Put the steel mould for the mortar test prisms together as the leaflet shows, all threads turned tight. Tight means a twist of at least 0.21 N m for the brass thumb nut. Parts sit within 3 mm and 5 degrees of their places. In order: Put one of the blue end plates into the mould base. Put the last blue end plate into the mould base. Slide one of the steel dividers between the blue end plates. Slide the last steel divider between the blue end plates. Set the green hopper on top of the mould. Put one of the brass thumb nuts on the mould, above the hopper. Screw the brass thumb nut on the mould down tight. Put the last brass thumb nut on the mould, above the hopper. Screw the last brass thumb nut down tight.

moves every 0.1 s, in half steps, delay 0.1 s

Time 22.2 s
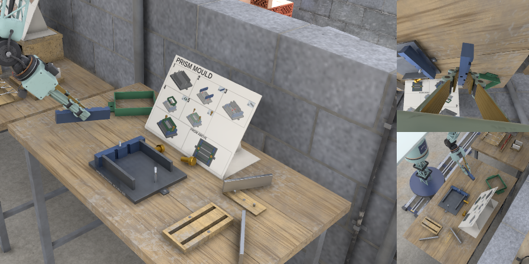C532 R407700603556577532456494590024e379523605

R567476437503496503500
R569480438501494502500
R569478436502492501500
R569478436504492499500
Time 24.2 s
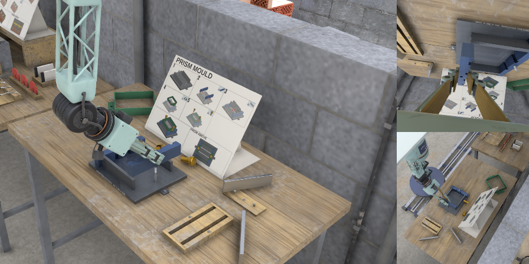C532 R474699538552570549432500573024e432521496

hold
hold
hold
R498498499
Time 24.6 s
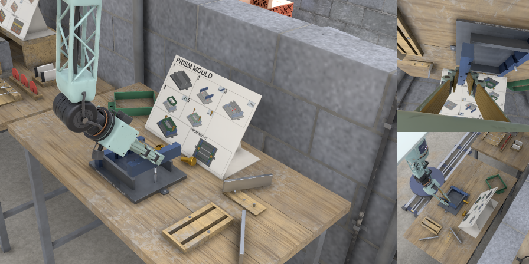C532 R474699538552570548432500573024e432522497

R498502499502500499500
R498506499
R499508498
R497510497
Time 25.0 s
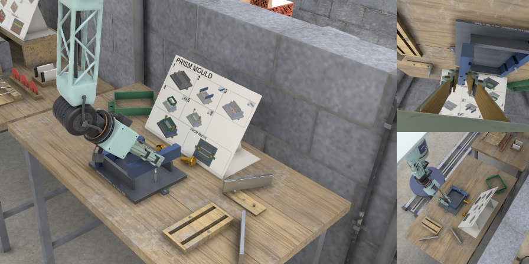C532 R474701538553569549432500573024e433524497

R499512498
R500512500
R498510499
R496504499
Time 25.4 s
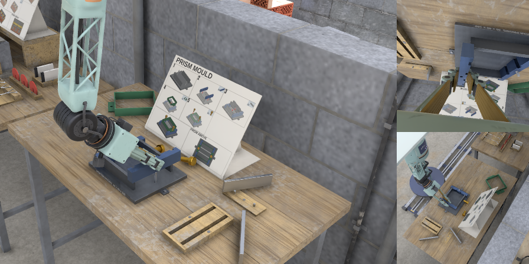C532 R474705538552570549432500573024e435528497

R498504499
R501500498
R502498499
R499498498
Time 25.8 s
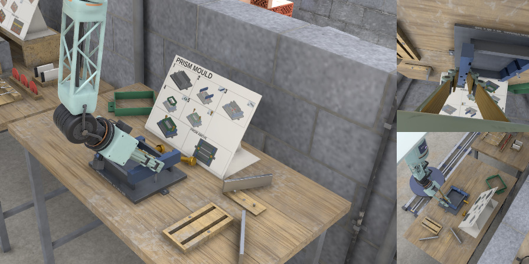C532 R474706538553569549432500573024e436530497

R492500500
R493500502
R499500504
R501496498
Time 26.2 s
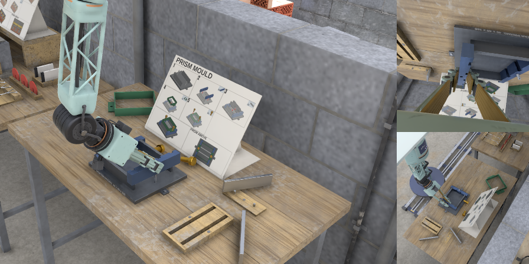C532 R473707538553570548432501573024e437530497

R500496494
hold
R498496499
R498494501
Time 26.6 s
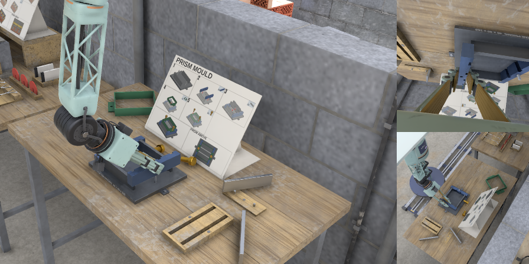C532 R474708538552569549432500573024e437531496

hold
R498492499
hold
R498498499
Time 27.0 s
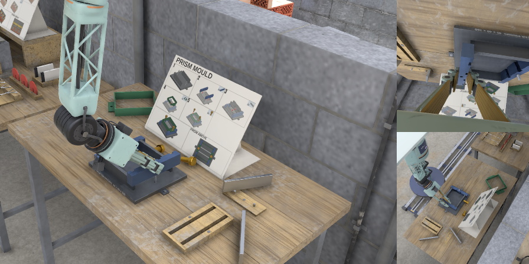C532 R473708538552570549432500573024e437531497

R499514498
R499532498
R501536498
R499528498
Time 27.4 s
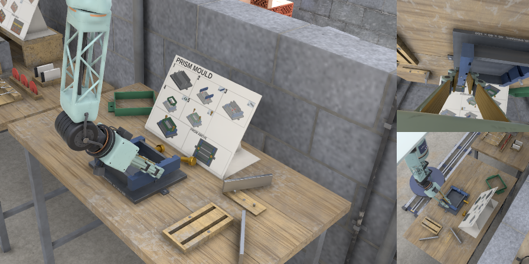C532 R474713538552569549432500573024e439535497

R499510498
hold
hold
R500502500499500502518
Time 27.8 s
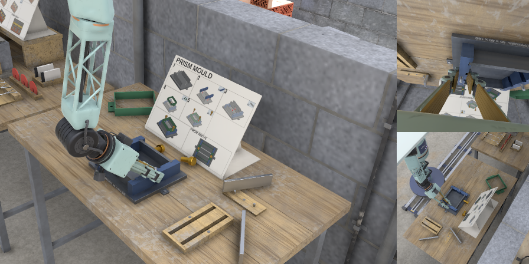C532 R474716538553569549432500573024e441540496

hold
hold
hold
hold
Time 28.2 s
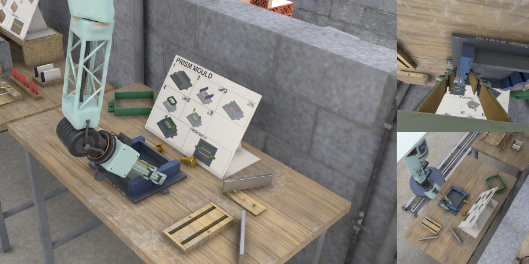C532 R474716538552570549432499573043e441540497

hold
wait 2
R500474500
R500448500
R502428501498500499500
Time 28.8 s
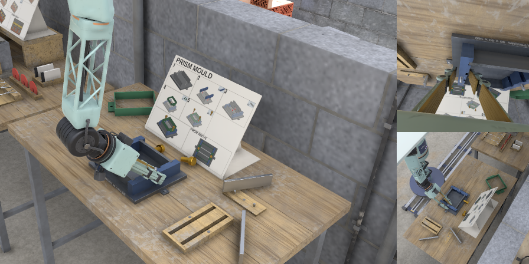C532 R474715538552570549432499573043e440538497

R512428501498502499493
R543432501497506497500
R579440500497510497500
R605462501497514497500
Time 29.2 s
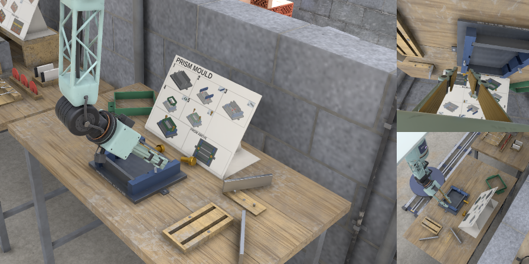C532 R477700538554570547433501575036e433523498

R616480500495516497500
R620492499497516495500
R622498502497518495500
R620502499499520496500
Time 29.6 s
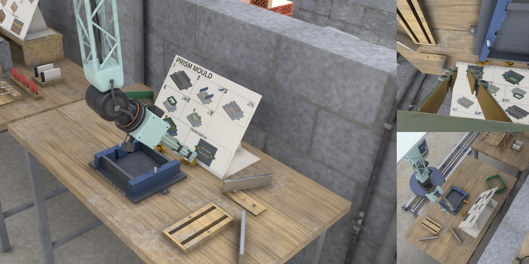C532 R501694538559570540441504580036e430519503

R620504501499520496500
R620510499499520496500
R618516499501520496500
R610530501503522497500
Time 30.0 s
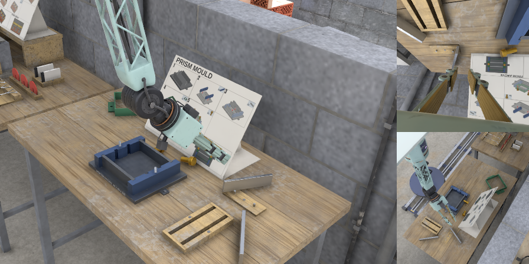C532 R526695538564569533451504587036e433525507

R597542501503520497500
R562552502501516498500
R529548500500510500500
R506530500
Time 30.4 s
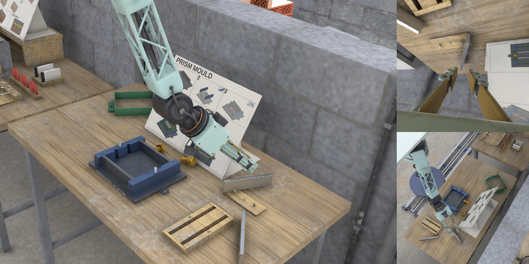C532 R546703539567570526462502592036e439538510

R500514500
hold
hold
hold
